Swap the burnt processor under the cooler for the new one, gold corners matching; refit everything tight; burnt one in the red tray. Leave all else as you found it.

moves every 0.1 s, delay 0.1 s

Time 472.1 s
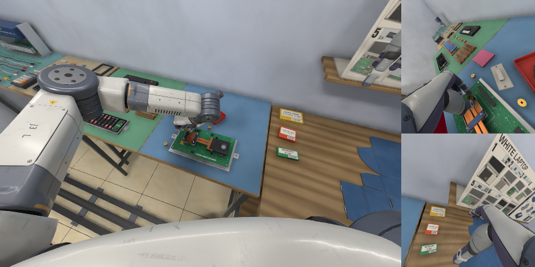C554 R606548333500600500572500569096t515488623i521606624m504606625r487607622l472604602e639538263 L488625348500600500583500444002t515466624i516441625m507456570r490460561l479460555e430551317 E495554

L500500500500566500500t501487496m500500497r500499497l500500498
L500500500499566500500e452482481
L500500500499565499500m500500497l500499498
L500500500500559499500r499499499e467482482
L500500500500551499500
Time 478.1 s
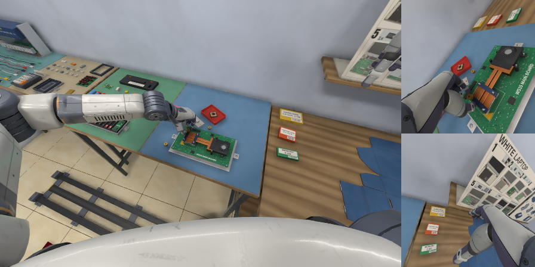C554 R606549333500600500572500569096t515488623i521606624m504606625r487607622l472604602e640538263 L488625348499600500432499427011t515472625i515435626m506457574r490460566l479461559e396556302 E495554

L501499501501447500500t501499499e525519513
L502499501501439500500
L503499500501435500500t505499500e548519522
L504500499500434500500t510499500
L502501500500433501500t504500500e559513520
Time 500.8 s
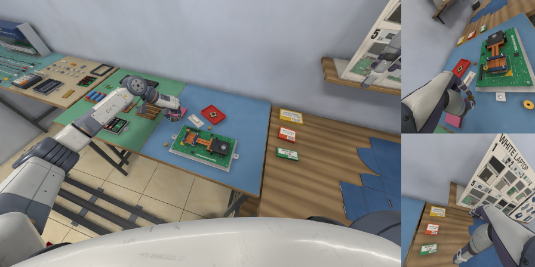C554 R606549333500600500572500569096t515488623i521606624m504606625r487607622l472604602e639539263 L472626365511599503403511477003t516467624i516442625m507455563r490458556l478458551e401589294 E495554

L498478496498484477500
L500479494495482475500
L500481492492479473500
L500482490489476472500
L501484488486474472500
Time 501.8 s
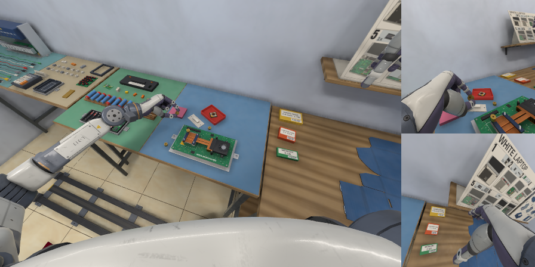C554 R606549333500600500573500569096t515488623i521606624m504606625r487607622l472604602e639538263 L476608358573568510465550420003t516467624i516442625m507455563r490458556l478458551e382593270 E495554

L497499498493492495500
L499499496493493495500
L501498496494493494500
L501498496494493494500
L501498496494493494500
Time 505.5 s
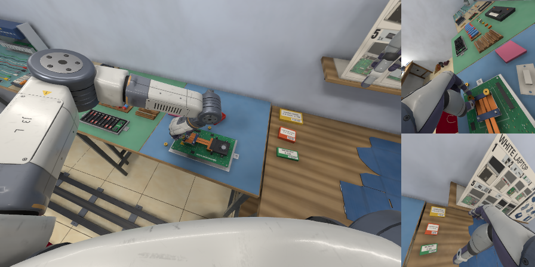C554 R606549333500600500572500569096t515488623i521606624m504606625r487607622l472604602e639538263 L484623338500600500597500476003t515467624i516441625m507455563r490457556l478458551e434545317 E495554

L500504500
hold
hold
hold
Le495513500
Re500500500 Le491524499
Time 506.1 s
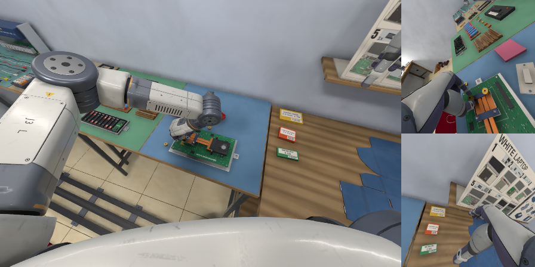C554 R606549333500600500572500569096t515488623i521606624m504606625r487607622l472604602e639538263 L484625338500600500597500476003t515467624i516442625m507455563r490457556l478458551e434546317 E495554

L499501500e490530498
Le492532497
L499501500500517500500t501489497
L499501500500542500500
L499500500500560500500
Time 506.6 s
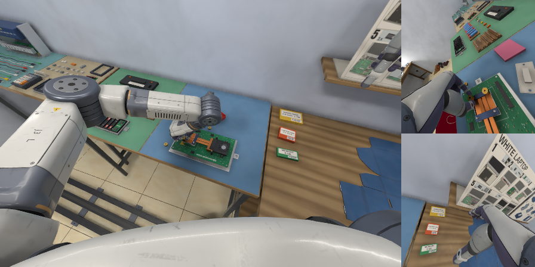C554 R606549333500600500572500569096t515488623i521606624m504606625r487607622l472604602e639539263 L484625338500600500595500470003t515467624i516442625m507455563r490457556l478458551e430558316 E495554

L499500500500565500500
L500501500500566500500e453476485
L500501500500566499500e451474480
L500500499500567499500
L499500499500567499500e451479472
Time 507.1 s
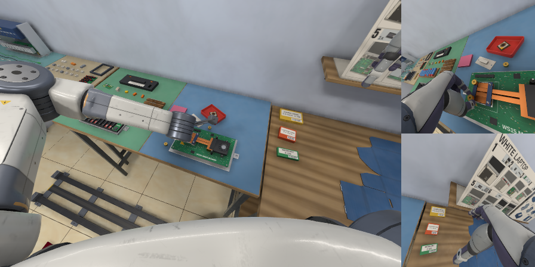C554 R606548333500600500572500569096t515488623i521606624m504606625r487607622l472604602e639538263 L484625338500600500521500402003t516467624i516442625m507455563r490457556l478458551e411547311 E495554

L499501498500563500500
L499501498500559500500e485467485
L500500499500550499500t499492497i502512496
L499500500500533498500
L499500500500518499500
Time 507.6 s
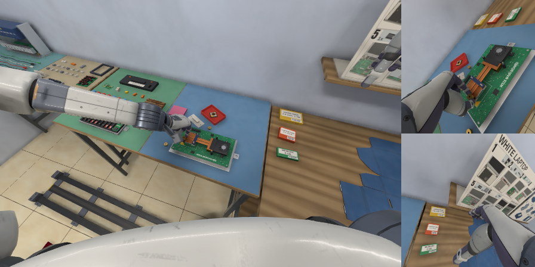C554 R606549333500600500572500569096t515488623i521606624m504606625r487607622l472604602e640538263 L484625338499600500427499431002t516465623i516440625m507455563r490457556l478458551e399533302 E495554

L499500499500510499500
L500500499500508500500
L500500499499509500500
L500500500500509500500t499493498i502513496
L499500502501507500500e514487502
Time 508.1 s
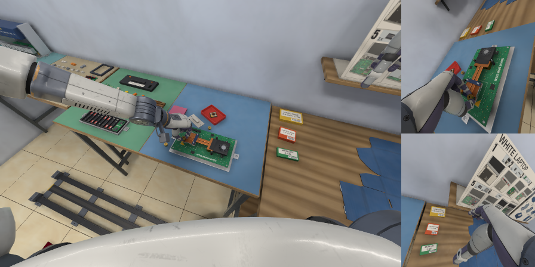C554 R606549333500600500573500569096t515488623i521606624m504606625r487607622l472604602e640539263 L484625338500600500414500450002t515465623i516440625m507455563r490457556l478458550e406522303 E495554

L499500501501507500500e492508499
L499500500500508500500
L499500500499509500500
L499500499499510500500
L499500499500509500500
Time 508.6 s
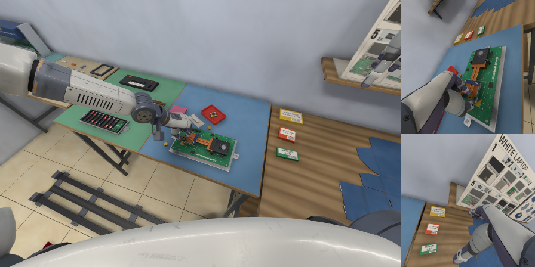C554 R606549333500600500572500569096t515488623i521606624m504606625r487607622l472604602e640539263 L484625338500600500408500462003t515466624i516441625m507455563r490457556l478458550e404525303 E495554

L498500500500509500500
L499500500500509500500e488522497
L499501500500511500500e488528497
L498501500500521501500
L498501500500534501500
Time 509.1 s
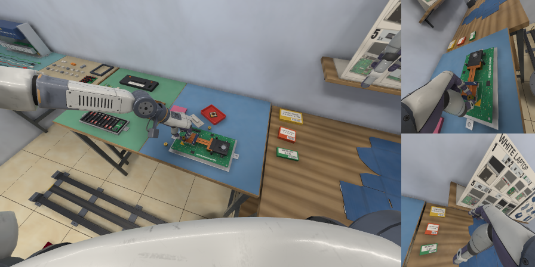C554 R606549333500600500572500569096t515488623i521606624m504606625r487607622l472604602e639538263 L484625338501600500403500477002t515466623i516441625m507455563r490457556l478458550e396538301 E495554

L498501500500544500500
L499501500500553500500e522529515
L499501500500560500500
L499501501500565501500e548513525
L499501501500566501500
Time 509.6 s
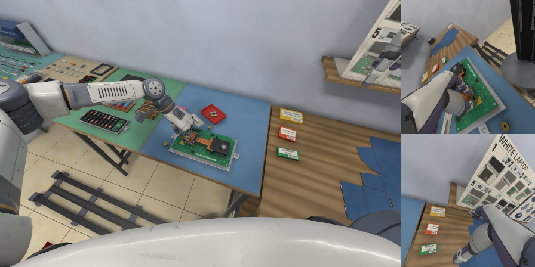C554 R606548333500600500572500569096t515488623i521606624m504606625r487607622l472604602e639538264 L484624338500600500414500550002t514465623i516441626m507455563r490457556l478458550e403553306 E495554

L500500500500566501500e556500521
L500501500500566500500
L500500500500566501500e552492514
L500500500500566501500t502491498
L500500500501565501500e534487506
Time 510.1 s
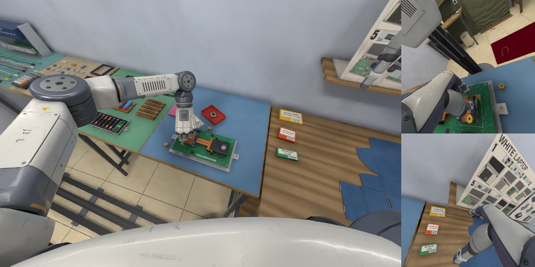C554 R606549333500600500573500569096t515488623i521606624m504606625r487607622l472604602e640539263 L484625338501600500508500600003t514467624i516442625m507455563r490457556l478458550e428556316 E495554

L500500500500562500500t501493498i501509497
L500500501500541500500t500497499i501503499
Lt499501500i500499500
Lt499503500i500497500
Lt499503500i500497500
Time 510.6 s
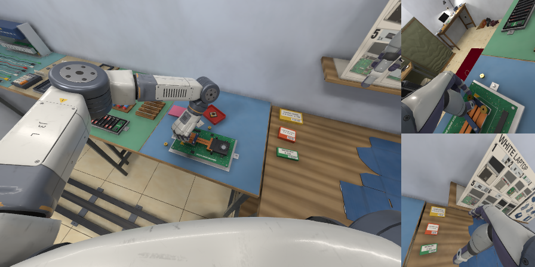C554 R606549333500600500572500569096t515488623i521606624m504606625r487607622l472604602e639538264 L484625338501600500577500563004t515467624i516440626m507455563r490457556l478458550e438551318 E495554

hold
Li499497500m500500502r500501502l500501501
L500500499m500503504r500500504l501502505
Lt500501500m500501507r500501504l500501504
Lt501501500m500500504l500501503
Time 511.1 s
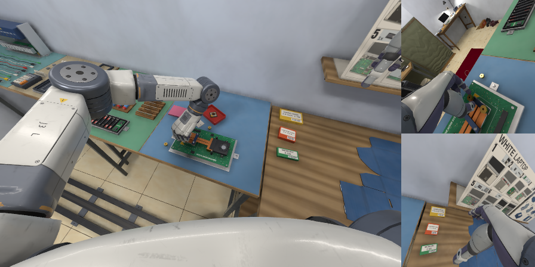C554 R606549333500600500572500569096t515488623i521606624m504606625r487607622l472604602e639538263 L484625338500600500577500564009t514470624i515436625m507456565r490457558l478460552e438551318 E495554

Lm500500503r500503504l500501504
Lm500500502r500502504l501501504
Lr500501504l501500504
Lm499500502
L500500500500487500500m499500502r500500502e498502500
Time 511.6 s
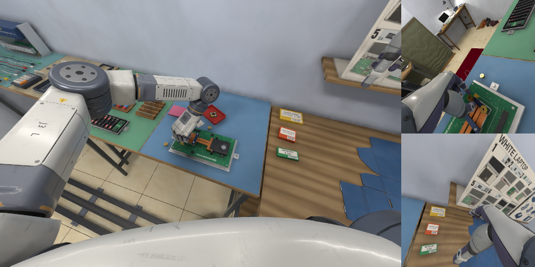C554 R606549333500600500572500569096t515488623i521606624m504606625r487607622l472604602e639538263 L484625338500600500577500564009t515471624i515435625m507457570r490460564l479461559e438551318 E495554

L500500500500463500500m500500502
L500501500500443500500m500500502e480509497
L499501501500436500500m500499502
L499500501500434500500e461506492
L499500500499435500500
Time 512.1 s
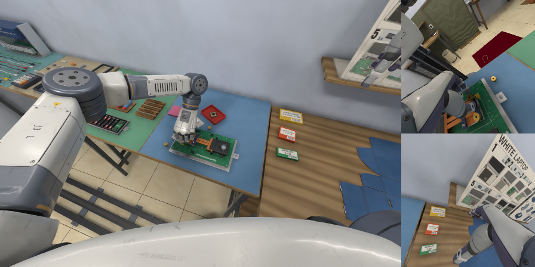C554 R606549333500600500572500569096t515488623i521606624m504606625r487607622l472604602e639538263 L484625338500600501535499594009t515471624i515435626m506457573r490460566l479461560e431554317 E495554

L500499500500434499500e448503485
L500500499500434499500
L500499500501434499500e443494475
L500500499500434499500e447486473
L500499499500439499500
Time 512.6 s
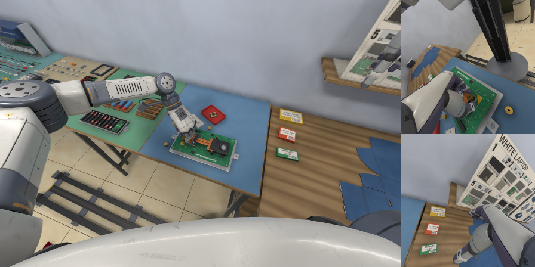C554 R606549333500600500572500569096t515488623i521606624m504606625r487607622l472604602e640539263 L484625338499600500423499564010t515471624i515435626m506457574r490460566l479461560e407556308 E495554

L500499499500447499500
L501498500501455499500e486467489
L501500500501462499500e500454496
L501499500501470499500
L501500499500477500500e516460503
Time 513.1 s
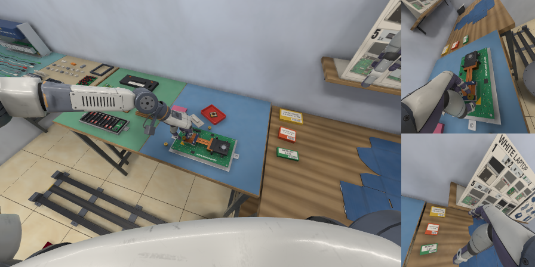C554 R606549333500600500572500569096t515488623i521606624m504606625r487607622l472604602e640538263 L484625338500600500402500483010t515471624i515435626m506457574r490460566l479461560e396541301 E495554

L500499499499480500500e513471502
L500500499499481500500e504489500
L500500499500481499500e491512497
L500501500500480500500e482531495
L500500500500472500500e478549493
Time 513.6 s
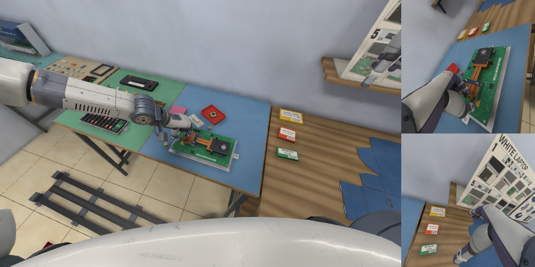C554 R606549333500600500573500569096t515488623i521606624m504606625r487607622l472604602e639538263 L484625338500600500414500450010t515471624i515435626m506457574r490460566l479461560e398531302 E495554

L500501501500460500500
L499500502501450500500
L500499502501442500500
L501499501500437500500e538524524
L502500500500435500500e551516529
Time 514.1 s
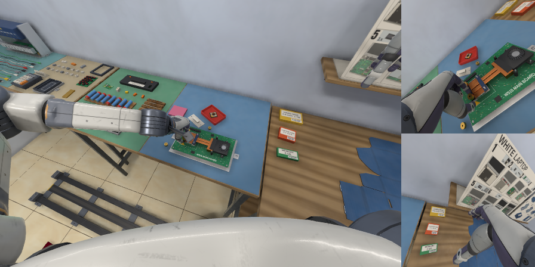C554 R606549333500600500573500569096t515488623i521606624m504606625r487607622l472604602e640539263 L484625338500600500466500406010t515471624i515435625m506457574r490460566l479461560e396553302 E495554

L501500500500434501500e557514528
L501501500499434501500e558510524
L501501499499434501500e558496521
L500501499499434502500e552492516
L500499500499440502500t500496500i500505500e543485511
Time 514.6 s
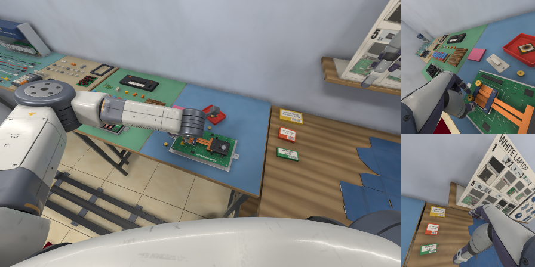C554 R606549333500600500573500569096t515488623i521606624m504606625r487607622l472604602e640538263 L484625338502600500570499428010t515471624i515435625m506457574r490460566l479461560e420558314 E495554

L501499500499461501500e527487506
Li501506500
Lt500497500i501506500
Lt500497501i500501500
Lt500497499i500504498r500500499l500500499
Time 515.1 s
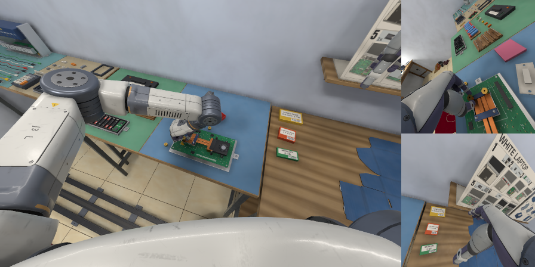C554 R606549333500600500573500569096t515488623i521606624m504606625r487607622l472604602e640539263 L484625338500600500597500476004t515468624i516440626m506457574r490460566l479461560e432554317 E495554

Lt501493498i501508497m500500498r500500498l500500498
Lt501489496i502512496m500500497r500500497l501500497
Lt501490497m500500497r500500497
Lt501489497i502513496m500500497r500500497l501500497e498508499
Li502512496m500500497r500500497e496516498
L500500500500502500500m500500497r500500497l500500498e493521497
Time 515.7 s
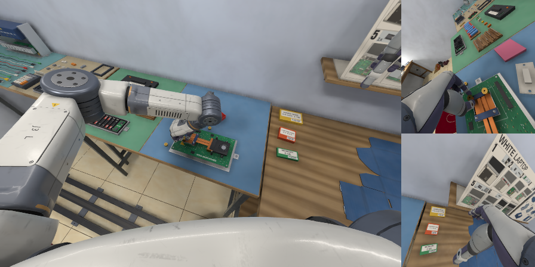C554 R606549333500600500572500569096t515488623i521606624m504606625r487607622l472604602e640539263 L484625338500600500597500476003t515467624i516442626m506456571r490460562l479461556e432555317 E495554

L500501500500522500500m500500497r500500497l500500498e487509497
L500501500500546500500
L500500500500562500500m500500497r500499498l500499498
L500500499500565500500e458473490
Re500498499 L500500499500565500500m500500497r499499498l500499498
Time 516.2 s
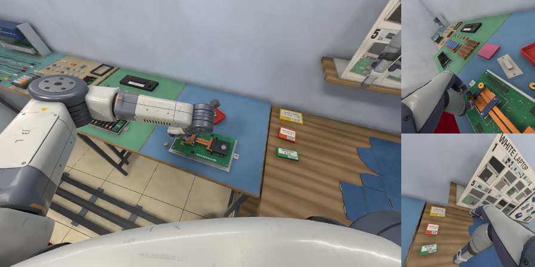C554 R605549333500600500572500569096t515488623i521606624m504606625r487607622l472604602e639538263 L484625338500600500573500432003t515467624i516442626m506456567r491460558l479460553e423556315 E495554

L500500499500566500500
L500500499500566499500
L499501499500566499500m500499499r500498499l500499499e454480473
L499500499500561499500
L499501499499557500500
